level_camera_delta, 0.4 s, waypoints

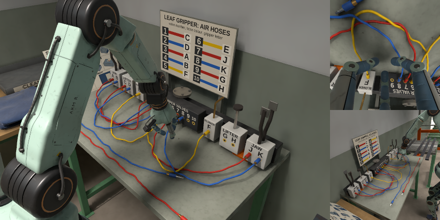R 15 645 836, 23 95 20, -38 -10 92, 30, tips 0 -23 147, 20 12 147, -20 11 147. Base. Camera 752, 0 54 84, 100 0 0

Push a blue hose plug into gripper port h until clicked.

R487530399492547522499t500500500i501500500m500500499 B500500500
